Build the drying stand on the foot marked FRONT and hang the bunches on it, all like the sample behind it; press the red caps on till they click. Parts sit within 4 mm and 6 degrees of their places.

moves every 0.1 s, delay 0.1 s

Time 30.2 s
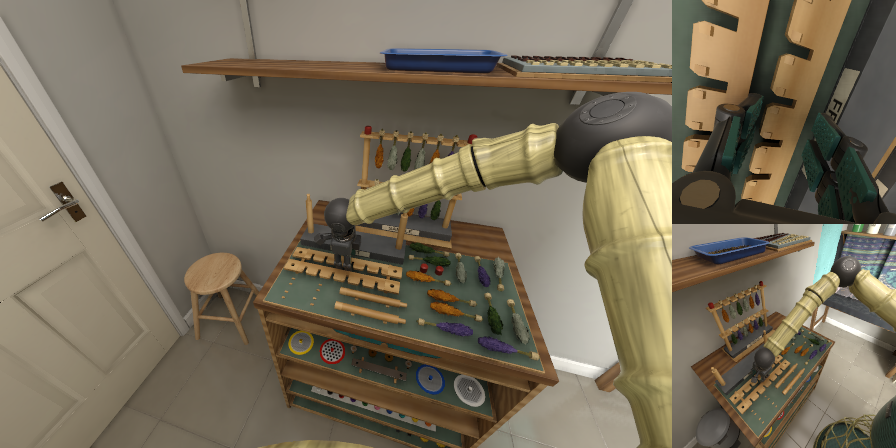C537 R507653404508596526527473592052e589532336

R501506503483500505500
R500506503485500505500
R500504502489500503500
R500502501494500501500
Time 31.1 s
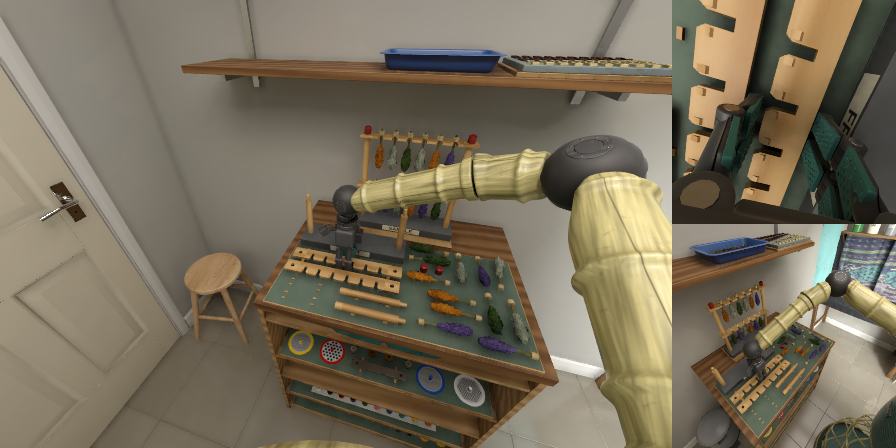C537 R507656406500600500529500596052e594547340

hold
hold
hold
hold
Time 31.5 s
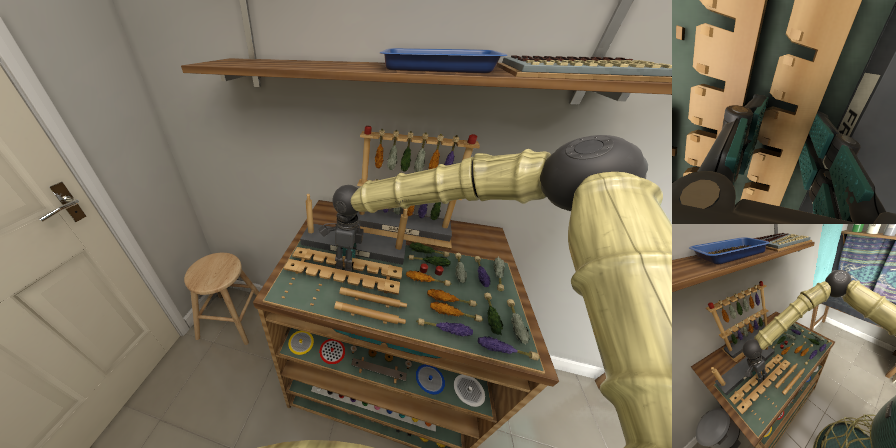C537 R508656406500600500529500596043e594547340

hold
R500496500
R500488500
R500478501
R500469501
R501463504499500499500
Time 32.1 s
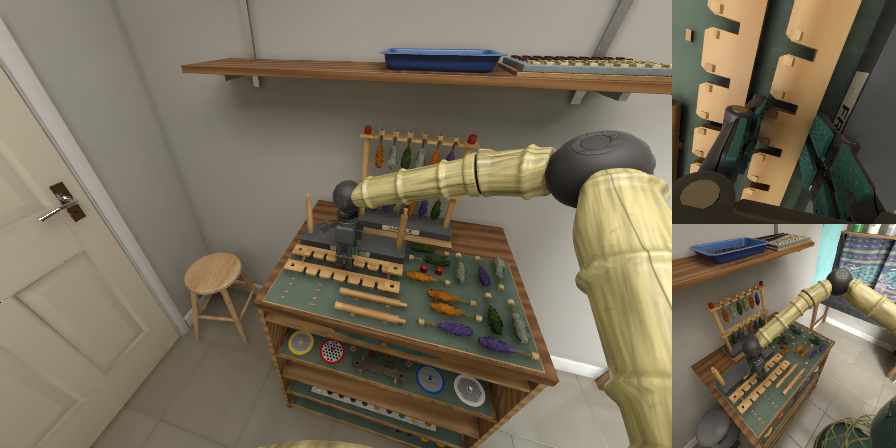C537 R508651406500600500529500596044e594544339

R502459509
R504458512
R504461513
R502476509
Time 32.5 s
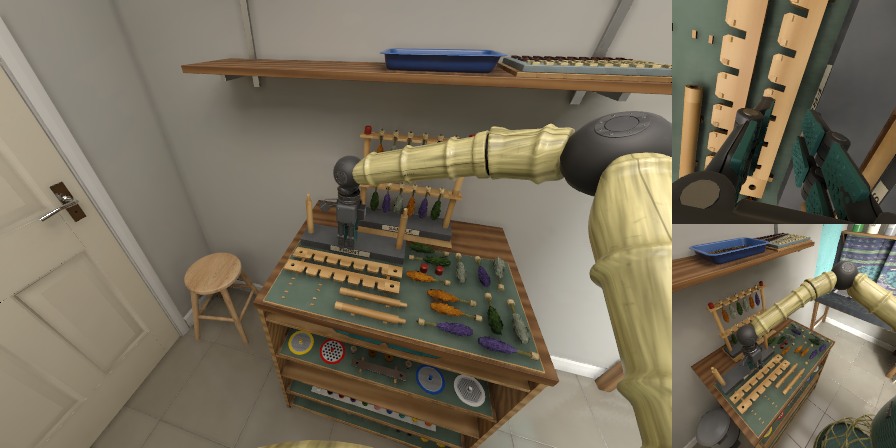C537 R509634409501600499529501596030e595537336

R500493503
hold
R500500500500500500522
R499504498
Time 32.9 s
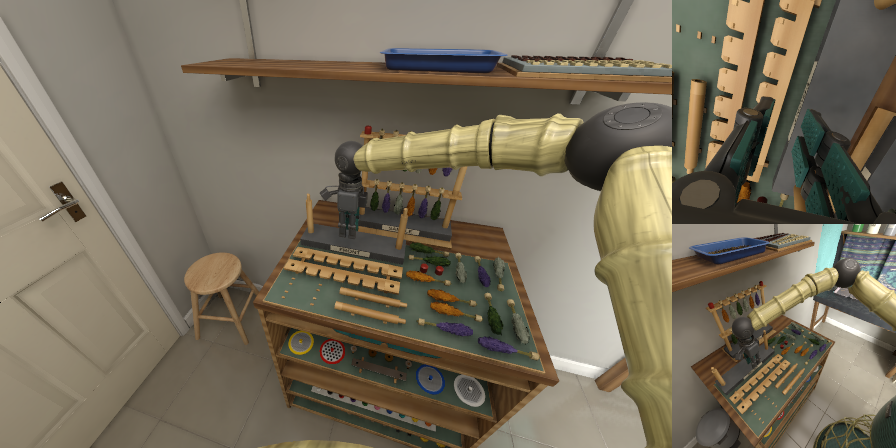C537 R509628412501600499529501596030e595535335

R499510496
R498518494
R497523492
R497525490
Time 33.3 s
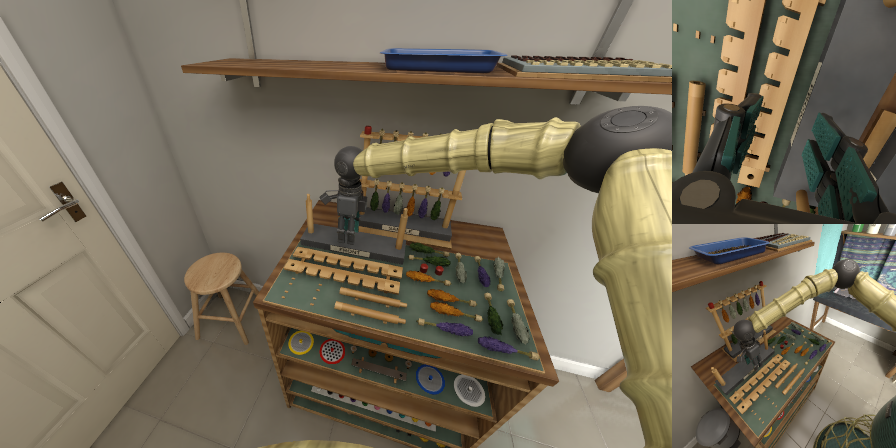C537 R509632410501600499529501596052e595536336

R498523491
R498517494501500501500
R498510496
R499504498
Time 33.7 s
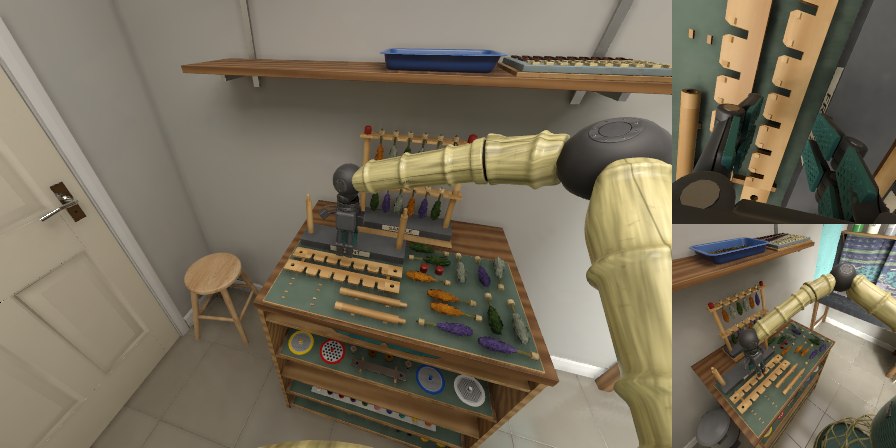C537 R508641407500600499529500596052e595540337

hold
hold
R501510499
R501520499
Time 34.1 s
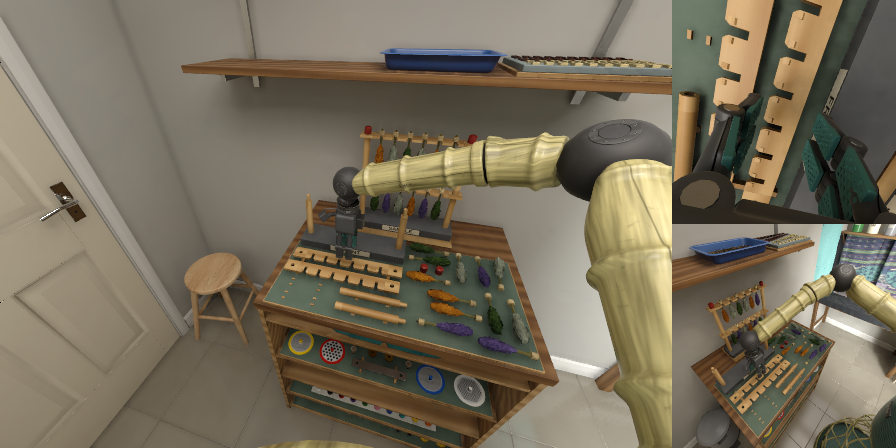C537 R508643406500600500529500596052e595540337

R500526499
R500524500
R500518500
R500513500
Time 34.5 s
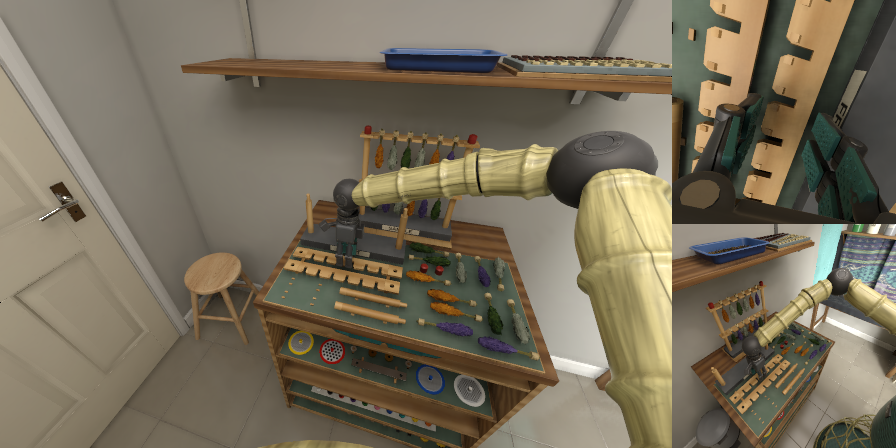C537 R508652406500600500529500596052e595546339

R500508500
R500503500
hold
R500500500500500499478
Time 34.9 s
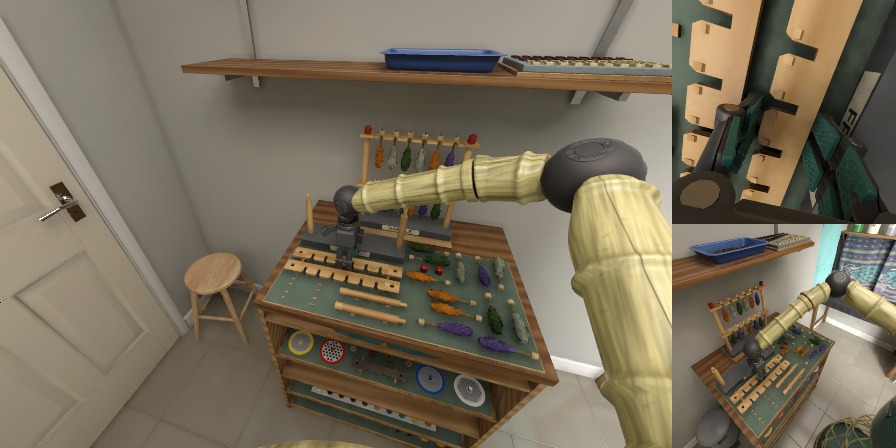C537 R508656406500600500529500596052e594548340

hold
R499500500500500500500
hold
R500499500
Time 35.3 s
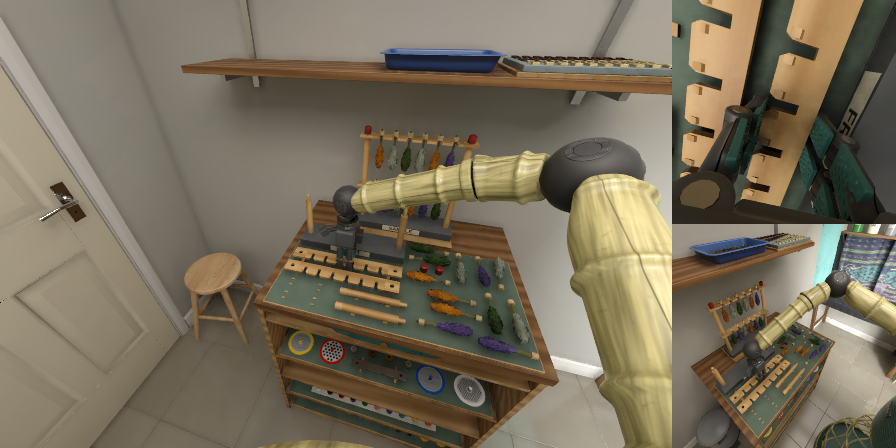C537 R508656406501600500529500596043e594548340

R500492500
R500483500
R500473501
R501466502499500499500
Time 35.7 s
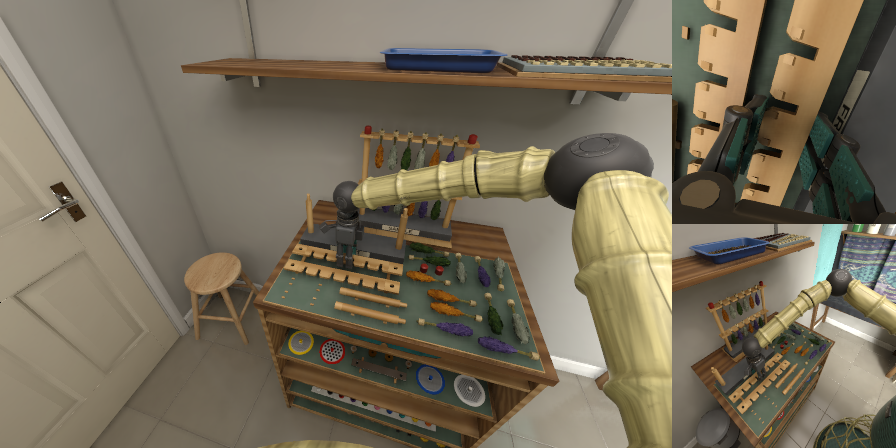C537 R508652406500600500529500596043e595546339

R501461507
R502458511
R503457513
R504457514
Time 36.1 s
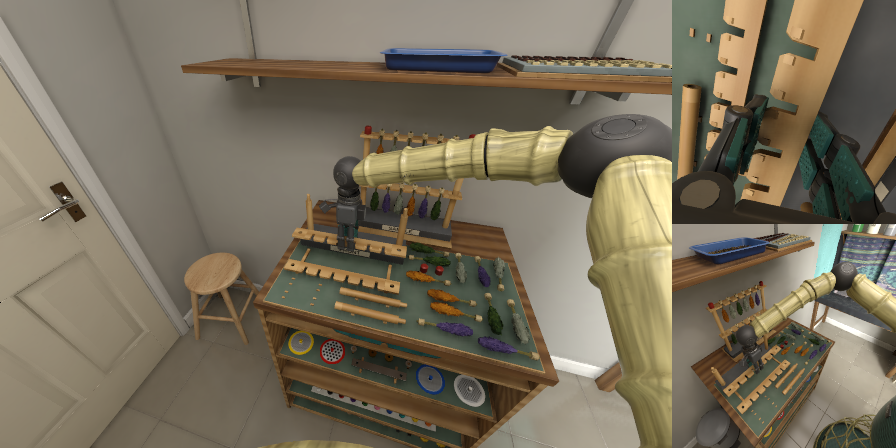C537 R509634410501600499529501596043e595539337

R504458515
R504459516
R503464515
R503472512501500501500
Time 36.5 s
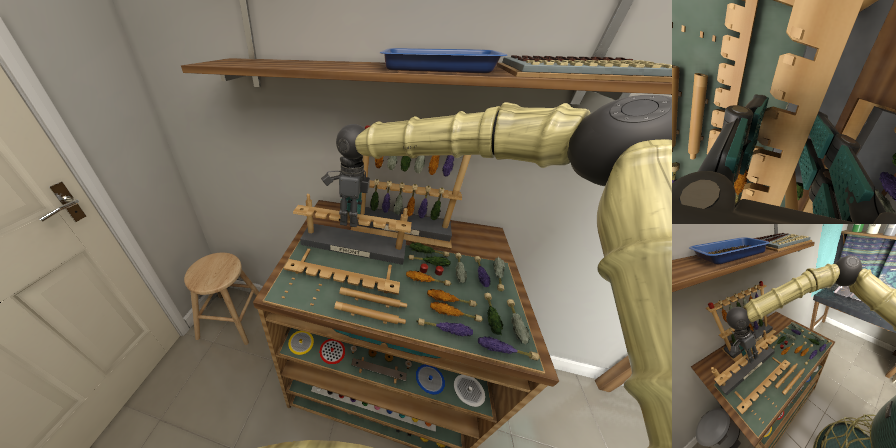C537 R511616416501600499529501596043e594533335

R502480509
R502488505
R500495502
hold
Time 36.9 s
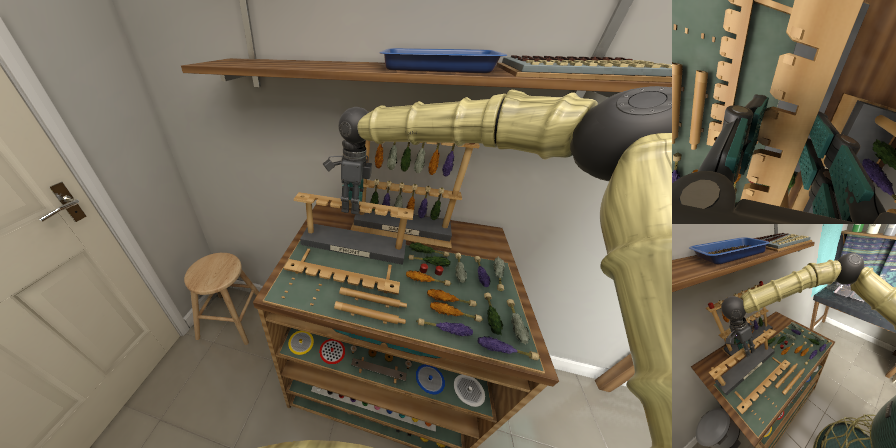C537 R512609420500600500529500596043e593530334

hold
hold
R502499506
R504499513
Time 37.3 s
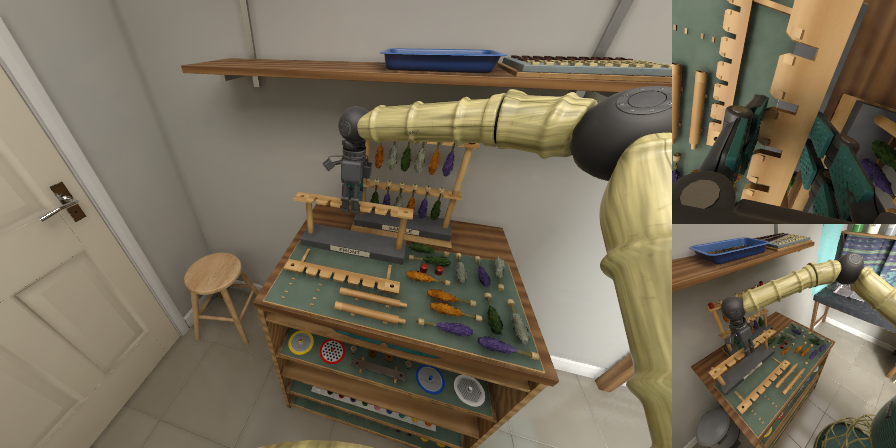C537 R512609420500600500529500596043e593530334

R506500519
R506501521
R505502517
R502503511
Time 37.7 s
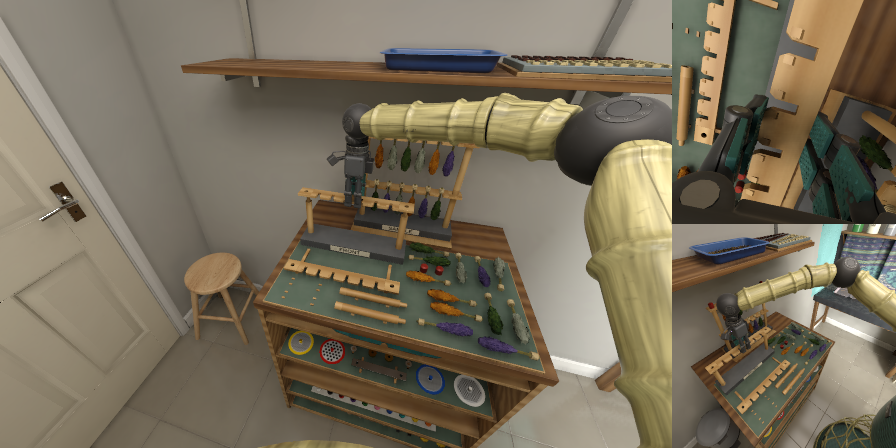C537 R514609428500600499529501596043e590533336

R501503506
R501504502
R500507500
R500510500
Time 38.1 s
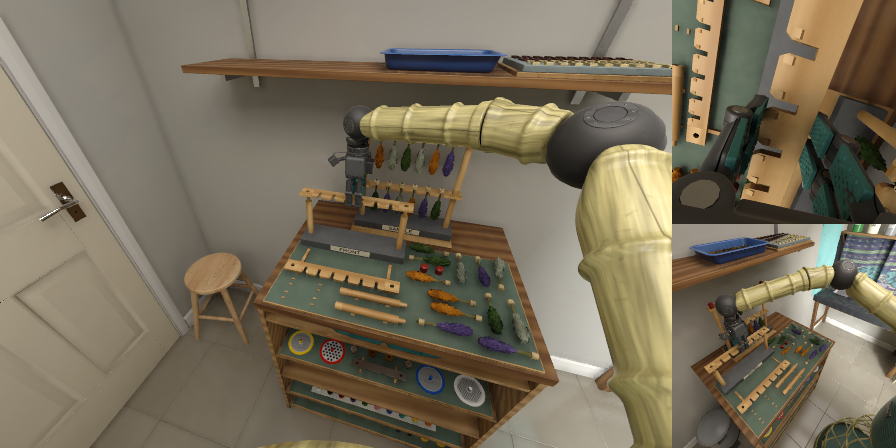C537 R515611430500600500529500596043e589535338

R500513500
R500515499
R500512499
R500506500e498500501
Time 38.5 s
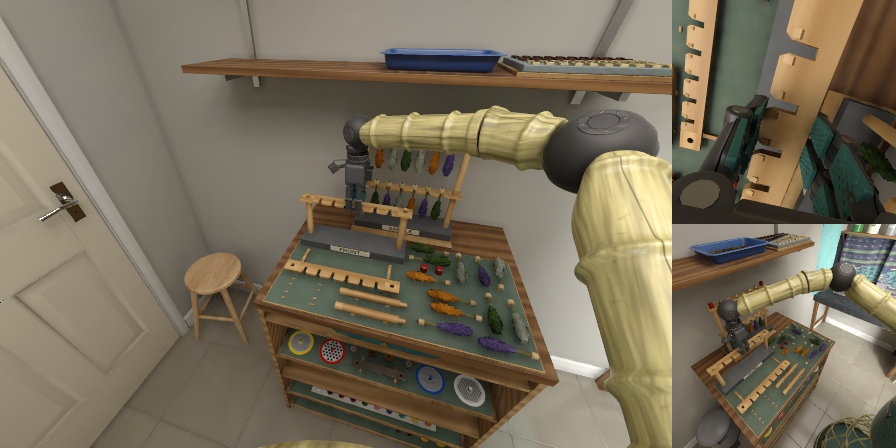C537 R515617430500600500529500596043e589538338

hold
hold
hold
R500501500500500500514
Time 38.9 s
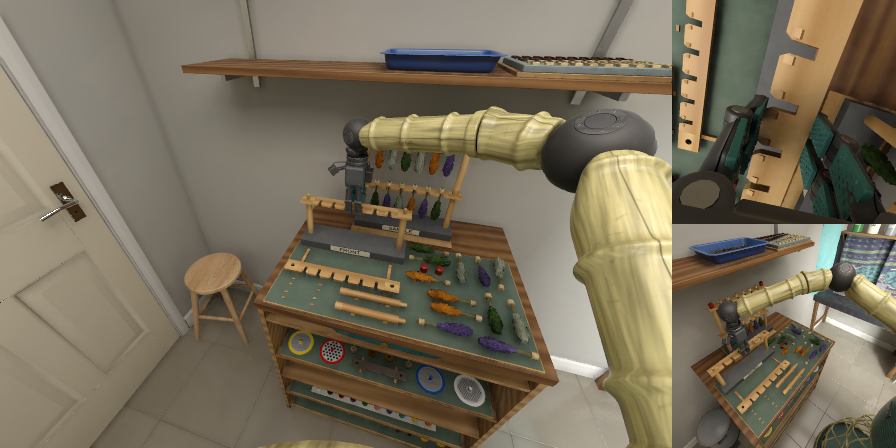C537 R515618431501600500529500596043e589538338

hold
hold
hold
R500498499
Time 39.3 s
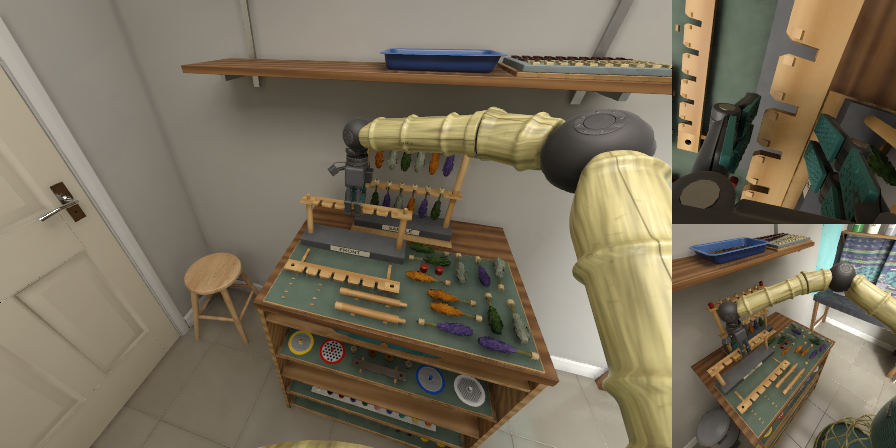C537 R515618431501600500529500596057e589538339

R500490499
R500482499501500500485
R499479498504499499500
R499482494508497497500
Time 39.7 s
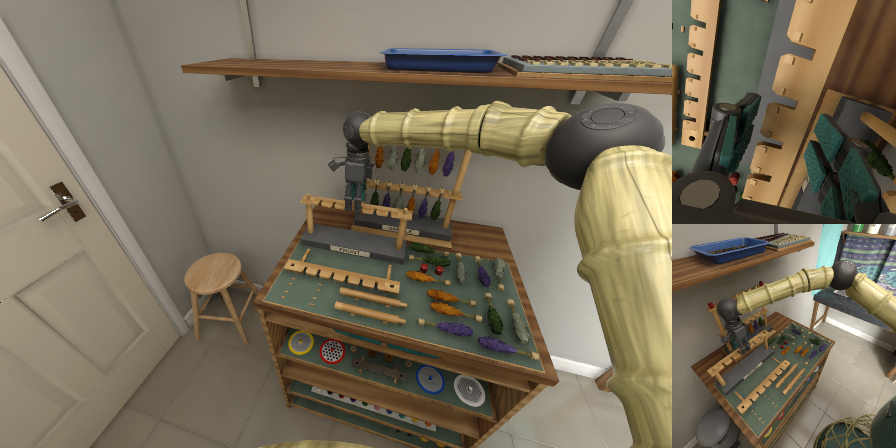C537 R515612430501600502528497596042e589534337

R499489484513496495500
R498497473515496494500
R497506461513496495500
R496514453509497497500
